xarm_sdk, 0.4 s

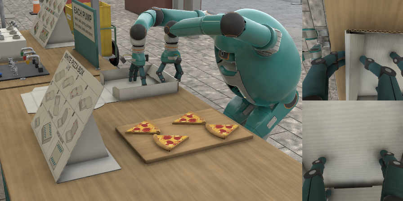R 611 -5 16, 1 0 -100, -4 -100 0, 126, tips 0 -75 145, 12 74 146, -12 75 147. L 495 72 33, 4 -2 -100, 100 -5 4, 31, tips 0 26 144, 12 -23 146, -12 -23 146. Base. Camera 1320 1634 647, -40 -84 -37, -90 43 0
right.set_servo_cartesian([611.0, -5.3, 16.2, 179.9, -0.6, -2.3])
right.set_gripper_position(850)
right.move_thumb(0.0, -75.4, 145.4)
right.move_index(11.5, 74.2, 146.4)
right.move_middle(-11.5, 74.5, 146.7)
left.set_servo_cartesian([495.3, 72.2, 32.8, 177.4, 0.8, 87.4])
left.set_gripper_position(210)
left.move_thumb(0.0, 25.5, 144.2)
left.move_index(11.5, -23.0, 145.5)
left.move_middle(-11.5, -22.6, 145.6)
base.move(0.0, 0.0, 0.0)

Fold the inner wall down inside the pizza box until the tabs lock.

right.set_servo_cartesian([611.3, -6.6, 5.2, 180.4, -0.3, -2.2])
right.set_gripper_position(794)
right.move_thumb(0.0, -74.5, 145.9)
right.move_index(11.5, 71.3, 147.7)
right.move_middle(-11.5, 70.6, 148.4)
left.set_servo_cartesian([489.2, 75.0, 25.4, 177.3, 0.5, 87.3])
left.set_gripper_position(192)
left.move_thumb(0.0, 23.6, 144.6)
left.move_index(11.5, -21.4, 145.4)
left.move_middle(-11.5, -21.1, 145.8)
